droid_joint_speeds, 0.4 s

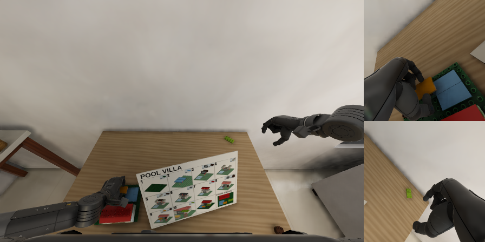R joints 9 107 -22 126 80 -35 26, 368 -370 312, 0 0 -100, 97 26 0, 32, tips 15 15 125, 15 79 126, 6 44 75, -10 40 66, -22 39 59. L joints 11 74 -77 126 -17 -54 100, 232 301 37, -1 0 -100, -100 -6 1, 16, tips 17 -25 107, 17 -67 108, 6 -45 63, -10 -43 56, -22 -42 51. Torso joints 378. Base. Head 0 47. Camera 69 0 729, 68 0 -73, 0 -100 0

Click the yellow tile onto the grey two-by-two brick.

[0.00, 0.00, 0.00, 0.00, 0.00, 0.00, 0.00, 0.67, 0.000, 0.000, 0.000, 0.000, 0.000, 0.000, 0.000, 0.000, 0.000, 0.000, 0.000, 0.000, 0.000, 0.000, 0.000, -0.03, -0.07, 0.00, -0.11, -0.05, 0.02, 0.04, 0.99, 0.000, 0.000, 0.000, 0.000, 0.000, 0.000, 0.000, 0.000, 0.000, 0.000, 0.000, 0.000, 0.000, 0.000, 0.000, 0.000, 0.000, 0.000, 0.000, 0.00, 0.00]
